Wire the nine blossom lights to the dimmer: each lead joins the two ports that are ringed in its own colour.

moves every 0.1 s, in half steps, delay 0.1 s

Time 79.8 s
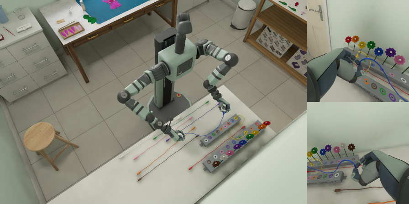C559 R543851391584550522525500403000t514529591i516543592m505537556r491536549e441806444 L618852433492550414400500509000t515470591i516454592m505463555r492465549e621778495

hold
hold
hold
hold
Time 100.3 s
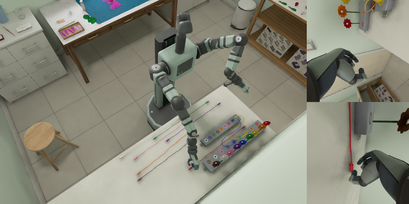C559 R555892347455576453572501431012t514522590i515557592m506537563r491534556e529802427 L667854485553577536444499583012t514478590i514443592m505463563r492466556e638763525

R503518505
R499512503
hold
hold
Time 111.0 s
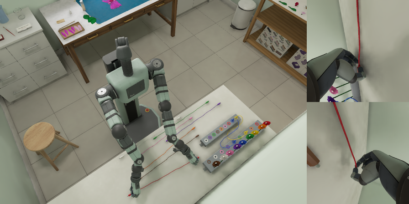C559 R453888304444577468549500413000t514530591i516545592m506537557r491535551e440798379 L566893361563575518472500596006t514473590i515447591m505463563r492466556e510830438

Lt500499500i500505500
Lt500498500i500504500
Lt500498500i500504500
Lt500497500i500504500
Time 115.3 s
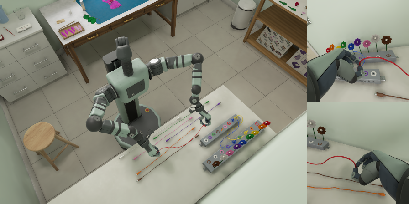C559 R499853365555582514531496405000t514530591i516545592m506537557r491535551e409772380 L582853411495579439408521534000t514470591i516455592m506463556r492465550e568795514

R532498549511504469500 L514496545474484520500
R532498549512504471500 L514498545473484521500
R530498550512502471500e514544484 L514498545473484521500
R529498548510502472500e514546484 L513496543476486519500
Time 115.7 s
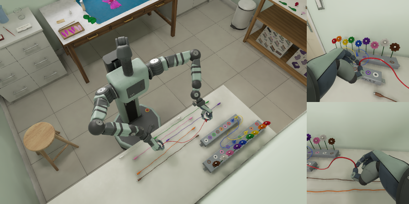C559 R507852377573566519528498404000t514530591i516545592m506537557r491535551e411779377 L585852420492564423403511519000t514470591i516455592m506463556r492465550e566802529

R522498538509502478500i500496498r500500499 L509496534481488516500
R517498527507502483500 L506498524486492512500
R507500514503500489500 L502498512492496506500
hold
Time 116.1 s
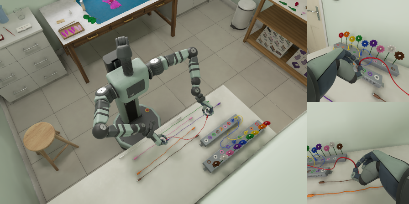C559 R514851385583551522525500403000t514530591i516545592m506537557r491535550e415787374 L588851427492550414400501510000t514470591i516455592m506463556r492465550e562806539

hold
hold
hold
hold
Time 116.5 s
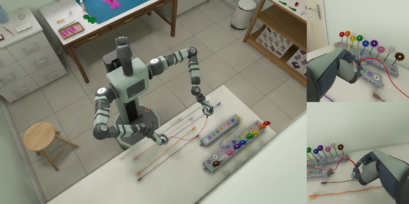C559 R514851386584549522526500403000t515530591i516545592m506537557r491535550e415788374 L588851428492550414400500509000t514470591i516455592m506463556r492465550e562806539

hold
R496500500 L496496497
hold
hold
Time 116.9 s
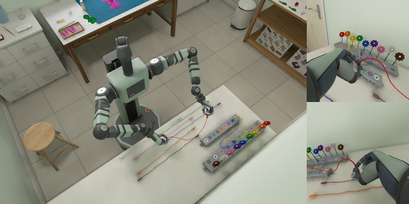C559 R514851386584550522526500403000t515530591i516545592m506537557r491535550e415788374 L588851428492550414400500509000t514470591i516455592m506463556r492465550e562806539

L496498500
hold
B500501500
B501507500
B502516500
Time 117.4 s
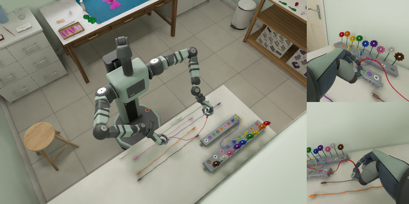C559 R514852386584549522526500403000t515530591i516545592m506537557r491535550e415788374 L588851427492550414400500509000t514470591i516455592m506463556r492465550e563806539

B504526499
B505534499
B506542500
B506549500
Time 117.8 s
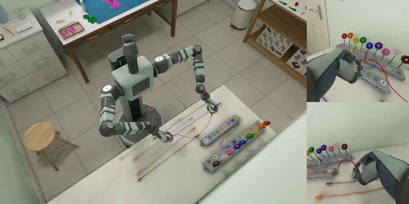C559 R525852391584549522526500403000t515530591i516545592m506537557r491535550e424788379 L599851433492550414400500509000t514470591i516455592m506463556r492465550e572806543

B507554499
B508557499
B508560499
B508562499
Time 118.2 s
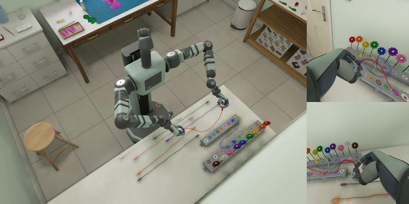C559 R547851403584549522526500403000t515530591i516545592m506537557r491535550e445788390 L621851444492550414400500510000t514470591i516455592m506463556r492465550e593806554

B508561499
B508559499
B508557499
B507552499
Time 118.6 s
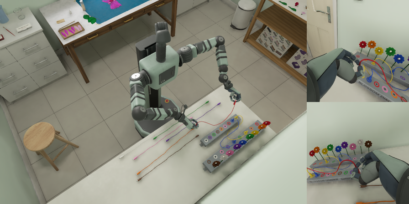C559 R571852415584550522525500403000t515530591i516545592m506537557r491535550e469788402 L646851456491550414400500510000t514470591i516455592m506463556r492465550e618806566

B506546499
B505539500
B504532500
B503523500
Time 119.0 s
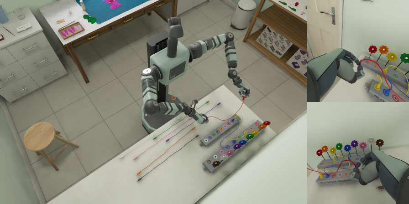C559 R588852424584550522525500403000t515530591i516545592m506537557r491535550e487788412 L663851465491550414401500510000t514470591i516455592m506463556r492465550e637806575

B502514499
hold
hold
hold
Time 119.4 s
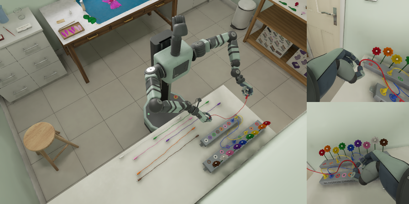C559 R593852426584550522525500403000t515530591i516545592m506537557r491535550e493788415 L668851467491550414401500510000t514470591i516455592m506463556r492465550e643806578

hold
hold
hold
hold
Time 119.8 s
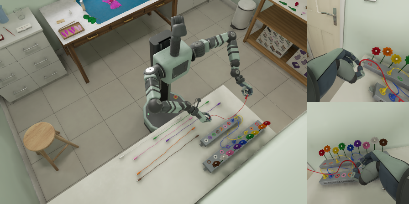C559 R593852426584550522525500403000t515530591i516545592m506537557r491535550e493788415 L667851467491550414401500510000t514470591i516455592m506463556r492465550e643806578

hold
R497500499 L498498496
R506504499500496500500 L509504482
R516508501500494500500 L519510463501500502500
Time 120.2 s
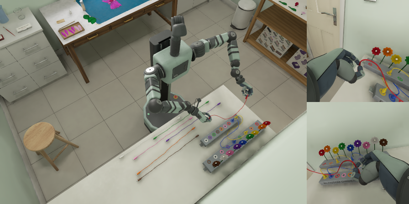C559 R593852426584549522525500403000t515530591i516545592m506537557r491535550e493788415 L668851466491550414401500510000t514470591i516455592m506463556r492465550e643806578

R524514499500492500500 L532516440500498504500
R530520498500488500500 L542522424500498504500
R538524496500484500500 L544522416500500504500
R544526498500484500500 L544522416502500504500
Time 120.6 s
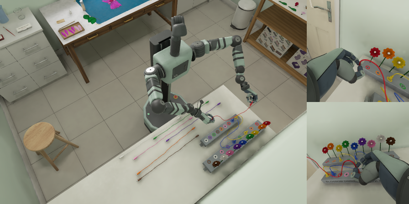C559 R599856426582550529533500406000t514530591i516545592m506537557r491535550e498790415 L676856452490549414401497510000t514470591i516455592m506463556r492465550e648802562

R546526498500482500500 L545524418502498504500t500495498i500504498
R546526498500482500500 L542526420500498504500t501494498m500500499r500500499
R546528497500482500500 L533532429500498504500t501494497i501505497m500500498r500500498
R546526497499482498500 L524538442t501493497i501506497
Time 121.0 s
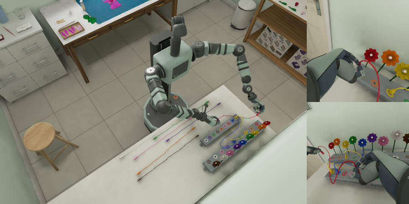C559 R610862425577550540546500411000t514530591i516545592m506537557r491535550e506795416 L686862433488549414401493510000t514470591i516455592m506463555r492465549e649802539

R539524498499486498500 L515542459t501492496i501507496m500500498
R531520500500488500500 L506542472t501493497i501506497r499499499
R525514501498490501500 L499532485t501495498i501504498
R519508502500492500500 L496520493t501496498m500500501r500500501
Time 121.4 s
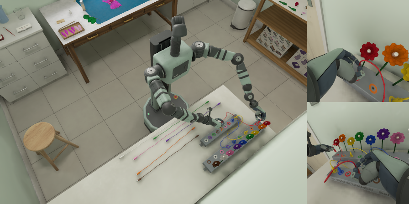C559 R619868425572550548555500417000t514530591i516545592m506537557r491535550e514801418 L689872424488549414401492509000t514470591i516455592m506463553r491464547e646810525

R508504503500496500500 L497508499m500500502
R500500500 Lr500501502
Lm500500502
hold
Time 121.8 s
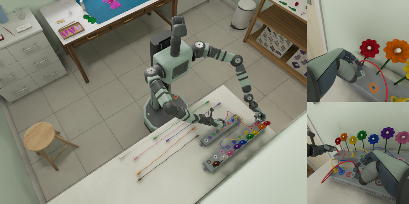C559 R621869425571550550557500418000t514530591i516545592m506537557r491535550e517803419 L689874423488549414401492509000t514470591i516455592m506463555r491465549e645812523

hold
hold
hold
R497498499
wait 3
L496498500508500494500
L494498501516500487500e497496490
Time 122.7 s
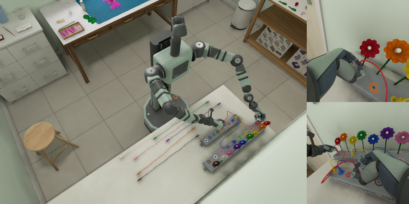C559 R621869425571550550557500418000t514530591i516545592m506537557r491535550e517803419 L689874424489550414401493509000t514470591i516455592m506463556r491465549e645812523

L493498499519500484500
L494500501518500486500
L494500501512500492500
L496504502
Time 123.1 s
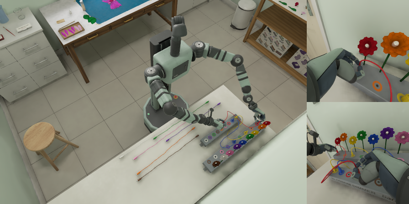C559 R621869425571550550557500418000t514530591i516545592m506537557r491535550e517803419 L688875424495562421400502508000t514470591i516455592m506463556r491465549e645810521

L498506501
L496504502
L495502503
L493500504
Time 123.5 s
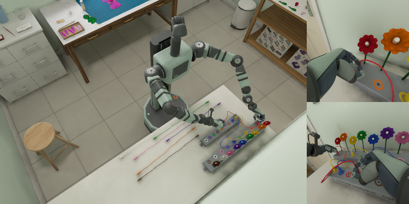C559 R621869425571550550557500418000t514530591i516545592m506537557r491535550e517803419 L688876424495562422400502508000t514470591i516455592m506463556r491465549e644810520

L496500505
L500498504
L504500503
L504500498
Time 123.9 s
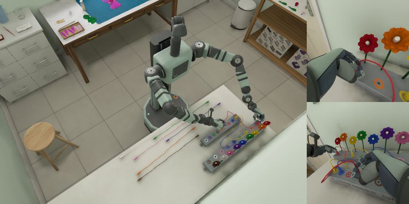C559 R621869425571550550557500418000t514530591i516545592m506537557r491535550e517803419 L688876424495562422400502508000t514470591i516455592m506463556r491465549e645810520

L498500496
L495500498
L492500502
L492502506
